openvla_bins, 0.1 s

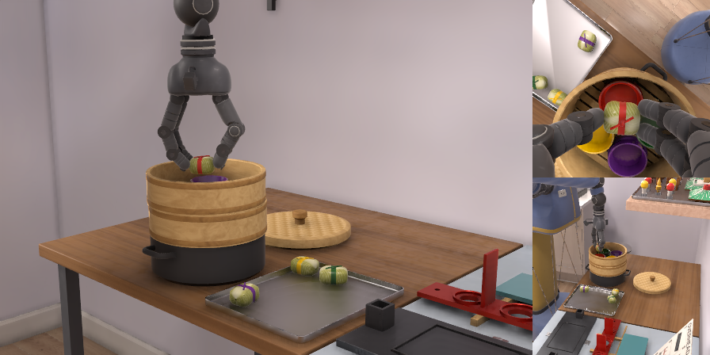R -113 -36 1279, 2 98 22, -98 -2 18, 37, tips 0 -30 176, 15 29 178, -15 30 178. Base. Camera 471, -1 -98 -22

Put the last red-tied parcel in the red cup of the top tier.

128 134 129 128 128 128 37 128 128 128 128 128 128 128 128 128 128 128 128
